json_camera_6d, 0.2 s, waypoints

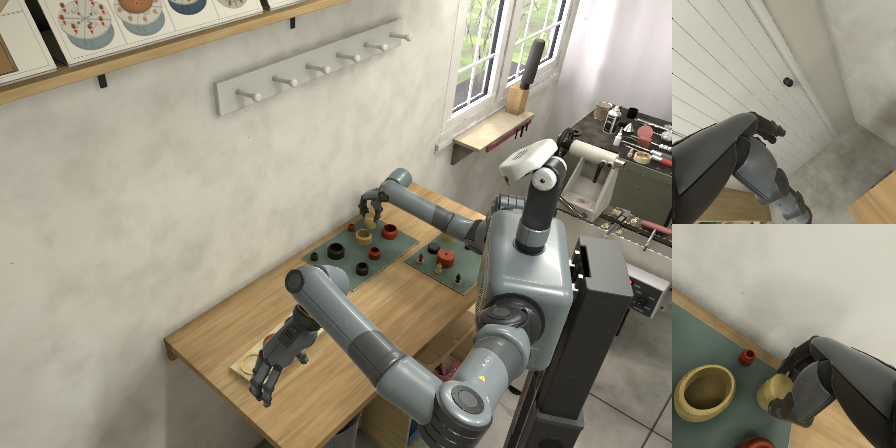R 126 -30 2101, -1 80 60, -68 -44 58, 34, tips 17 21 124, 26 71 124, 6 71 125, -14 43 56. L -111 302 1159, -2 79 61, 74 -40 54, 96, tips 17 13 122, 29 -106 123, 6 -107 125, -18 -107 121. Camera 2169, 2 -80 -60
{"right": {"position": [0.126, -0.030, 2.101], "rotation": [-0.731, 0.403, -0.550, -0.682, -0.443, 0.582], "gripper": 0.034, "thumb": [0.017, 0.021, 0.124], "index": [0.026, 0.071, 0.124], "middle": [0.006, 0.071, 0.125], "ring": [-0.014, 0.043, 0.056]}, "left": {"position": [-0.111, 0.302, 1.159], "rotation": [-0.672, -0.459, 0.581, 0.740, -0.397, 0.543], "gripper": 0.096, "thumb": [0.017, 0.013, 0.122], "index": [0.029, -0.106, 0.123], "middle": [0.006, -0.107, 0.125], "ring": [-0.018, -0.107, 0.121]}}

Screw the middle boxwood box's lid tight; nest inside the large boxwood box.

{"right": {"position": [0.124, -0.024, 2.104], "rotation": [-0.968, 0.141, -0.207, -0.250, -0.579, 0.776], "gripper": 0.019, "thumb": [0.022, 0.059, 0.110], "index": [0.024, 0.051, 0.119], "middle": [0.006, 0.052, 0.118], "ring": [-0.014, 0.043, 0.056]}, "left": {"position": [-0.112, 0.302, 1.160], "rotation": [-0.672, -0.459, 0.581, 0.740, -0.397, 0.543], "gripper": 0.096, "thumb": [0.017, 0.013, 0.122], "index": [0.029, -0.106, 0.123], "middle": [0.006, -0.107, 0.125], "ring": [-0.018, -0.107, 0.121]}}
